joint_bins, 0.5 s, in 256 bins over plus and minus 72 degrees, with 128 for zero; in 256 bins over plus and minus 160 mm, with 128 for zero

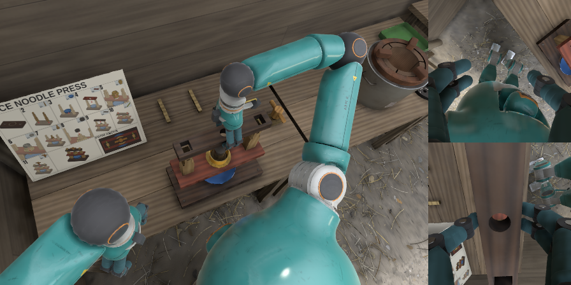R joints 143 89 -86 131 -58 91 94, 349 -210 322, -1 0 -100, -93 37 1, 44, tips 0 -31 145, 12 30 146, -12 30 146. L joints 149 78 -72 128 -43 98 21, 291 148 402, 0 1 -100, 39 -92 -1, 71, tips 0 45 146, 12 -43 147, -12 -43 147. Torso joints 387. Base. Camera 156 127 1020, 25 -38 -89, -73 -68 9

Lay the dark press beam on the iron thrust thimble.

126 128 127 130 126 126 129 59 128 128 128 128 128 128 128 128 128 128 128 128 128 128 128 128 143 128 128 128 128 128 128 128 128 128 128 128 128 128
